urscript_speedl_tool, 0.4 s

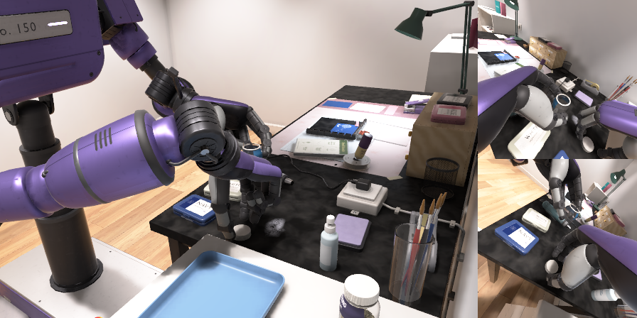R -26 535 787, 0 100 0, 55 0 84, 61, tips 26 38 217, 41 124 219, 11 124 219, -17 71 115, -37 68 104. L 8 437 962, 36 61 -70, -89 0 -45, 49, tips 27 -44 217, 42 -120 219, 11 -119 219, -17 -75 98, -39 -74 89. Camera 575, -2 42 91, 100 5 0

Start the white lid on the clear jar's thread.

speedl(in_tool([0.001, -0.001, 0.030, 0.00, 0.00, 0.00]), a=5) # right
rq_move(174) # right
set_thumb([0.001, 0.005, 0.000]) # right
set_index([0.000, -0.002, 0.000]) # right
set_middle([0.002, 0.000, 0.000]) # right
set_ring([-0.002, 0.000, 0.000]) # right
set_little([0.002, -0.001, -0.001]) # right
speedl(in_tool([0.000, 0.000, 0.000, 0.00, 0.00, 0.00]), a=5) # left
rq_move(203) # left
set_thumb([0.000, 0.000, 0.000]) # left
set_index([0.000, 0.000, 0.000]) # left
set_middle([0.000, 0.000, 0.000]) # left
set_ring([0.000, 0.000, 0.000]) # left
set_little([0.000, 0.000, 0.000]) # left
